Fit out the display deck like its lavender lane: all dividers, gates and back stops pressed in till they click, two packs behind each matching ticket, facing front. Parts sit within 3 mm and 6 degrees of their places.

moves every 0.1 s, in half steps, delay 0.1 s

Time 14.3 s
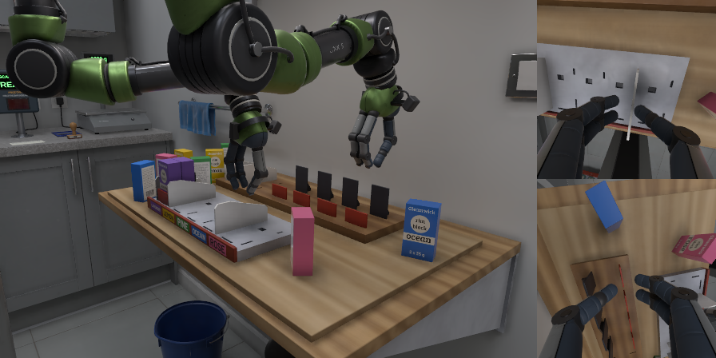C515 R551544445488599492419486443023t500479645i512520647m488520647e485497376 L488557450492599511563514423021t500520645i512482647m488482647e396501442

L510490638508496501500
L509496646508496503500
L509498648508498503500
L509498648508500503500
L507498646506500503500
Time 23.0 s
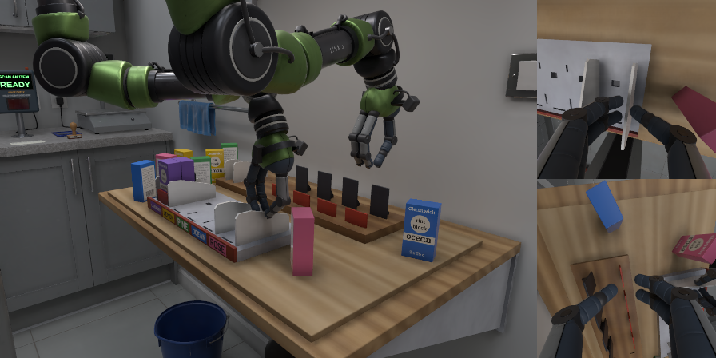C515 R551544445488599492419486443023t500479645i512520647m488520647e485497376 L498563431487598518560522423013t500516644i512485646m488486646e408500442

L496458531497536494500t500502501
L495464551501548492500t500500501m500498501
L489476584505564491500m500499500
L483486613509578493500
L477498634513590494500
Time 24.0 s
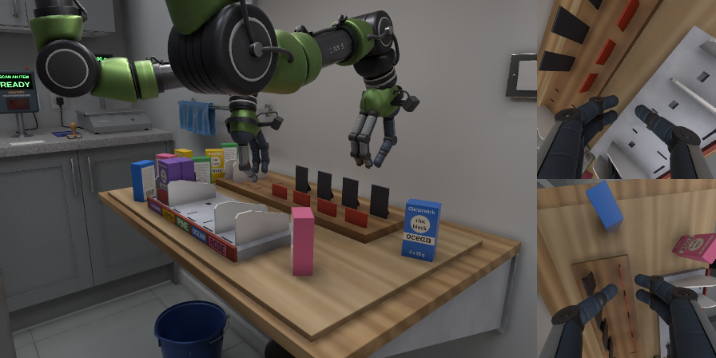C515 R551544445488599492419486443023t500479645i512520647m488520647e485497376 L492557476523594525461532414022t500520645i512481646m488481647e405500445

L475504650524602501500
L474500653521604507500
L474494653516604514500
L474492655513604519500
L476488654509602521500
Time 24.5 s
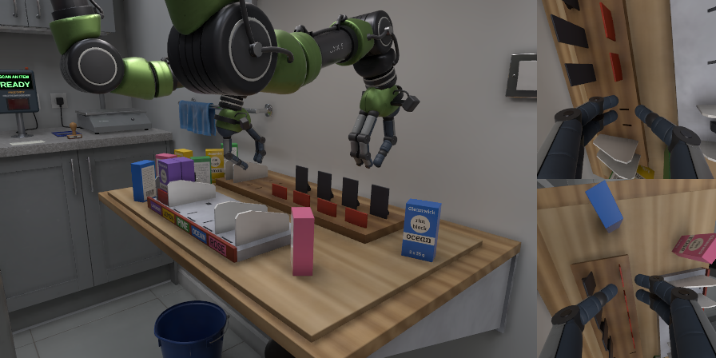C515 R551544445488599492419486443023t500479645i512520647m488520647e485497376 L487557510537592512412539473022t500520645i512481646m488481647e412499453

L476486654509602519500
L476486654506604517500
L475488650504604516500
L479492634504596512500
L484500611503584508500
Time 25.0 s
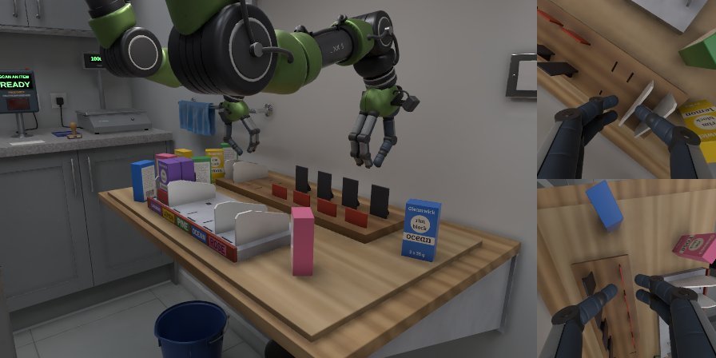C515 R551544445488599492419486443023t500479645i512520647m488520647e485497376 L482555543526596488416528547022t500520645i512481646m488481647e425491473

L490512576503564506500
L496518545503544504500
L498516518502524502500
hold
hold
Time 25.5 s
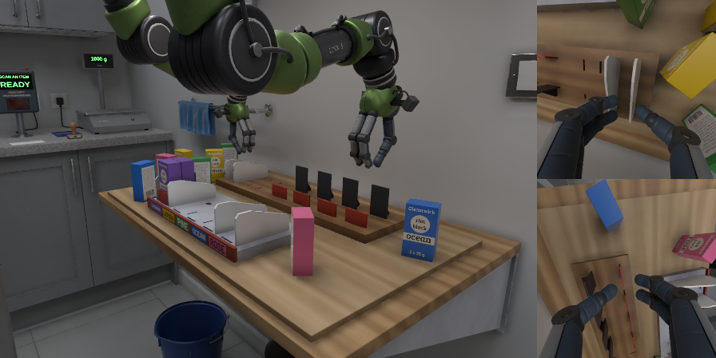C515 R551544445488599492419486443023t500479645i512520647m488520647e485497376 L480558557516597480440526576022t500520645i512481646m488481647e430484486

hold
hold
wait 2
L501498496
hold
hold
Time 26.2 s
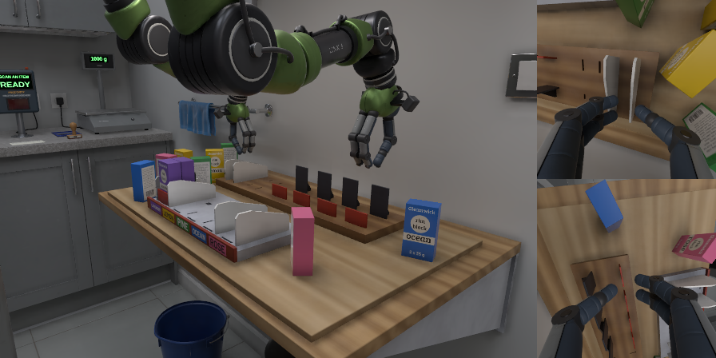C515 R551544445488599492419486443023t500479645i512520647m488520647e485497376 L480558557516597480440526576022t500520645i512481646m488481647e430484486

hold
L497528496t500496500i500503500m500504500
L496556497t500495500i500504500m500505500
L497564496t500495500m500505500
L498548498t500495500i500504500m500505500
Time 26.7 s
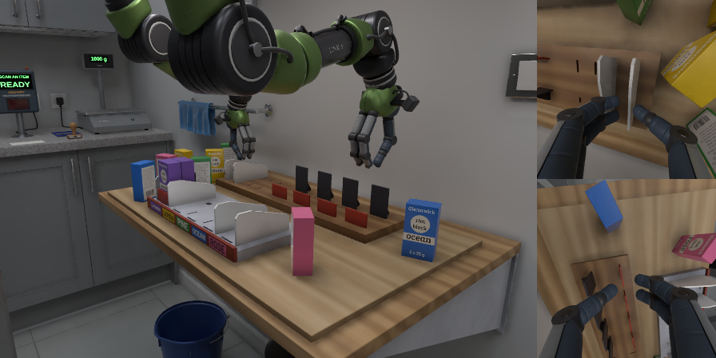C515 R551544445488599492419486443023t500479645i512520647m488520647e485497376 L480565556516597480440526576015t500517645i512483646m488484647e431483487

L500526498t500495500i500504500m500505500
Lt500495500i500504500m500505500
Lt500495500i500504500m500505500
Lt500495500i500504500m500505500
Lt500499500i500504501m500501500
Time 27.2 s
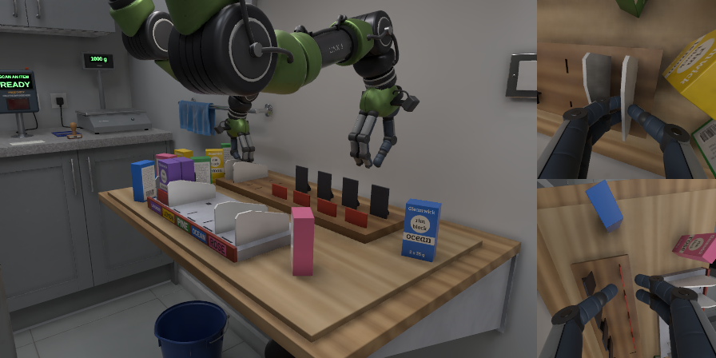C515 R551544445488599492419486443023t500479645i512520647m488520647e485497376 L480569557516597480440526576003t500510646i512489646m488490647e432481489

L498494498i500504500
L498472498t500491496i500505498m500508497
L497448494t500475486i500516491m500520490
L493424479504502503500t500464474i500526484m500530482
L486414457507502509500t500463470i500530481m500532479
